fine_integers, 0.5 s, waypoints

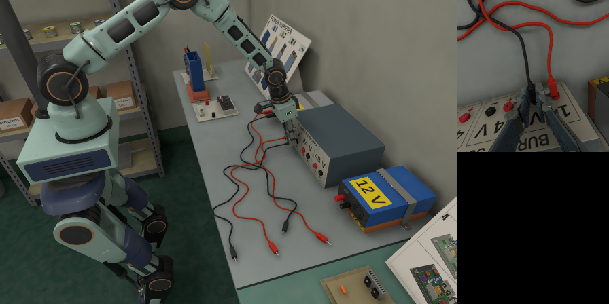R 670 34 61, 26 0 -97, 0 100 0, 12. Base. Camera 267 -780 731, 16 76 -63, 96 -25 -7
67020,3444,6132,43,28834,0,1173,0,0,0

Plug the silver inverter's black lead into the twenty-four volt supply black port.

66844,3401,6457,33,28904,-86,2193,-22,-4,-1
